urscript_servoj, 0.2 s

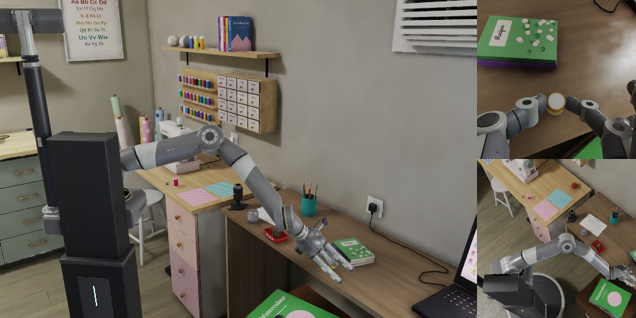R joints 71 71 -35 76 104 40 -25, 97 -828 53, 23 -66 -72, -93 -36 3, 21, tips 0 -24 175, 30 102 173, 0 21 177, -30 98 175. Torso joints 776. Base. Camera -1233 -630 902, 94 11 -32, 11 -99 -1
servoj([1.2376, 1.2382, -0.6072, 1.3287, 1.8154, 0.6968, -0.4408])
rq_move(220)
set_thumb([0.000, -0.024, 0.175])
set_index([0.030, 0.102, 0.173])
set_middle([0.000, 0.021, 0.177])
set_ring([-0.030, 0.098, 0.175])
set_torso([0.776])
set_base([0.000, 0.000, 0.0000])

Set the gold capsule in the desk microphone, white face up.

servoj([1.2207, 1.1753, -0.6212, 1.3687, 1.7571, 0.7016, -0.3986])
rq_move(245)
set_thumb([0.000, -0.001, 0.166])
set_index([0.030, 0.096, 0.176])
set_middle([0.000, -0.012, 0.161])
set_ring([-0.030, 0.094, 0.177])
